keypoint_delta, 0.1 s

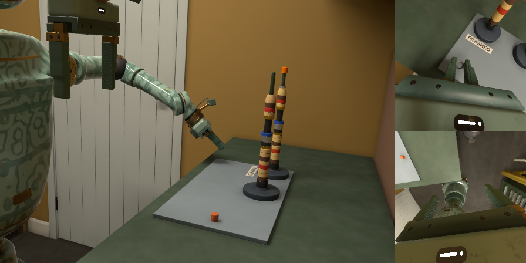R -159 68 534, 0 100 0, -28 0 -96, 110. L 103 346 1247, 73 68 1, 1 0 -100, 18. Base. Camera 428, 1 24 97, 100 -6 0

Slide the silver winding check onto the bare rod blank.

R500500500 L508456467500499507501499489 B500500500
